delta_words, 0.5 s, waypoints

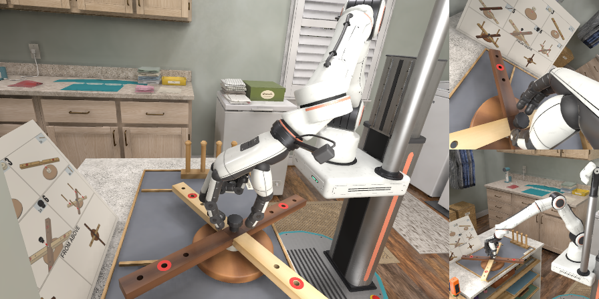R 44 348 460, 0 100 2, -100 0 8, 41, tips 21 35 177, 34 97 178, 9 97 178, -14 57 94, -30 55 85. Camera 448, 2 39 92, 100 -6 0

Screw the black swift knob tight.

R right 3 up 1 away 1 tipnear 1 ccw 37 open 1t500499500i500500500m500500500r500500499l500500500
